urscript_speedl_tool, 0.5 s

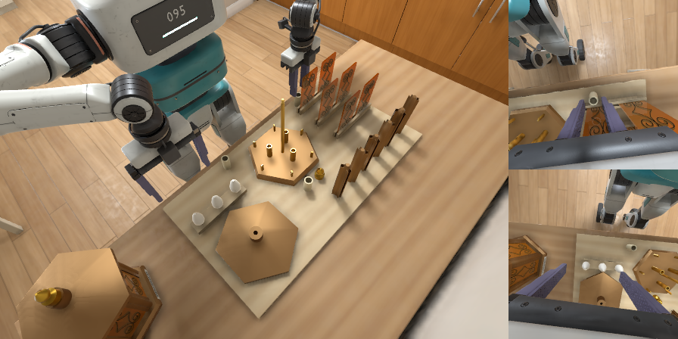R -221 569 329, 0 100 0, 75 0 66, 128. L 93 692 736, 0 100 0, 71 0 70, 40. Base. Camera 781, -7 85 52, 100 8 0

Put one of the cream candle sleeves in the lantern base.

speedl(in_tool([0.000, 0.000, 0.000, 0.00, 0.00, 0.00]), a=5) # right
rq_move(0) # right
speedl(in_tool([-0.004, 0.001, 0.061, 0.01, -0.01, 0.00]), a=5) # left
rq_move(176) # left
set_base([0.000, 0.000, 0.000])
